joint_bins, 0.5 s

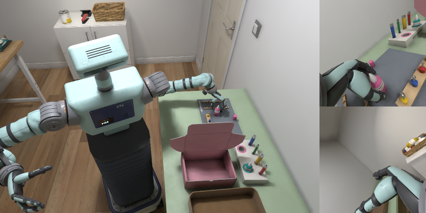R joints -1 79 32 136 85 -26 121, 413 -244 1268, 29 95 10, 96 -29 -2, 81, tips 13 -10 103, 18 89 104, 3 90 105. L joints -34 15 73 112 92 -88 25, 69 621 864, 25 -18 -95, -58 -81 0, 46, tips 13 -8 105, 20 -70 106, 5 -64 106. Torso joints 248. Base. Camera 751 -40 1804, -65 26 -72, 39 92 -2

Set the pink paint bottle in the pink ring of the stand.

128 128 128 128 128 128 128 255 128 128 128 128 128 128 128 128 128 129 127 128 127 127 129 126 98 127 124 128 128 134 128 128 135 128 128 128 128 128
